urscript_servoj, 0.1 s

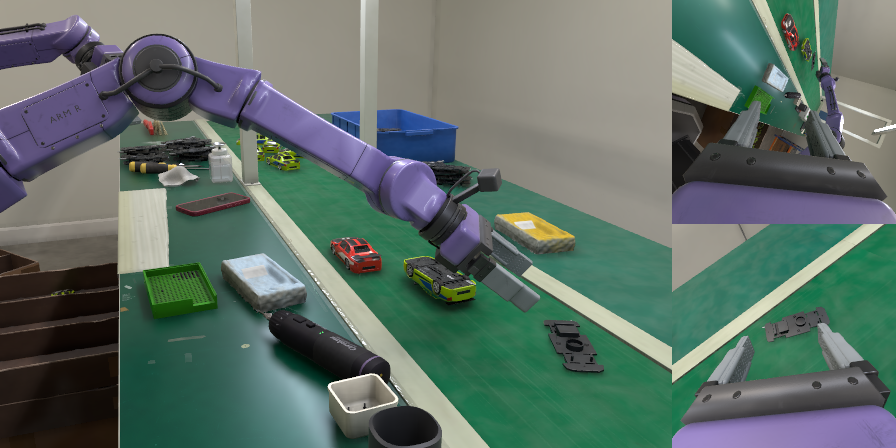R joints 127 35 -48 64 2 -9 -145, 448 -861 85, 26 -76 -60, -96 -27 -8, 90. L joints 112 17 84 69 -7 -71 -126, 535 -116 274, -12 -83 -55, -8 -54 84, 64. Torso joints 566. Camera -355 -985 419, 85 43 -31, 45 -89 -1
servoj([2.2202, 0.6040, -0.8408, 1.1246, 0.0398, -0.1555, -2.5279]) # right
rq_move(10) # right
servoj([1.9464, 0.2905, 1.4692, 1.2010, -0.1277, -1.2330, -2.1945]) # left
rq_move(82) # left
set_torso([0.566])

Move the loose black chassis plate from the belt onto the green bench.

servoj([2.1848, 0.7260, -0.8104, 1.0754, -0.1059, 0.0669, -2.6707]) # right
